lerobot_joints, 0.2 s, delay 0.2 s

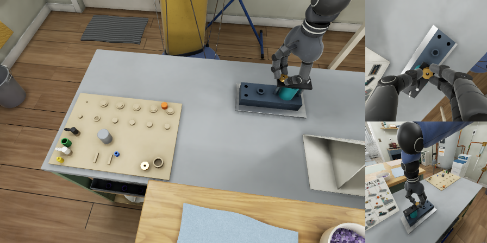R joints 105 7 -114 81 -70 18 -25, 844 84 150, 0 1 -100, -99 -15 -1, 13, tips 0 -19 176, 15 17 177, -15 18 177. Torso joints 674. Base. Camera 1214 -357 704, -47 11 -88, 26 96 -2
{"j1.pos": 105.3, "j2.pos": 7.0, "j3.pos": -114.4, "j4.pos": 80.6, "j5.pos": -69.7, "j6.pos": 18.1, "j7.pos": -24.8, "grip.pos": 9, "thumb_x.pos": 0.0, "thumb_y.pos": -18.6, "thumb_z.pos": 175.9, "index_x.pos": 15.2, "index_y.pos": 16.7, "index_z.pos": 177.4, "middle_x.pos": -15.2, "middle_y.pos": 17.6, "middle_z.pos": 177.4, "t1.pos": 673.5, "forward.pos": 0.0, "left.pos": 0.0, "turn_left.pos": 0.0}

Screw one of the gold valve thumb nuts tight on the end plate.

{"j1.pos": 104.3, "j2.pos": 7.7, "j3.pos": -112.7, "j4.pos": 80.5, "j5.pos": -71.3, "j6.pos": 16.9, "j7.pos": 3.6, "grip.pos": 0, "thumb_x.pos": 0.0, "thumb_y.pos": -5.6, "thumb_z.pos": 170.8, "index_x.pos": 15.2, "index_y.pos": 8.8, "index_z.pos": 175.1, "middle_x.pos": -15.2, "middle_y.pos": 7.1, "middle_z.pos": 173.6, "t1.pos": 673.3, "forward.pos": 0.0, "left.pos": -0.1, "turn_left.pos": 0.0}
